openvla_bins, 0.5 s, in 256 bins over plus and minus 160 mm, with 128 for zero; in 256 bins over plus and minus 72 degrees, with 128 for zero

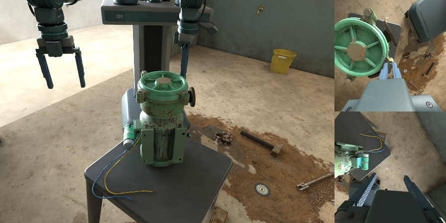R -303 -84 630, -5 82 57, -98 6 -18, 80. L 58 -144 750, -5 82 58, 28 -54 79, 12. Camera 1106, 5 -82 -57

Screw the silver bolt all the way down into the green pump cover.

128 128 128 128 128 128 255 129 128 128 122 210 186 0
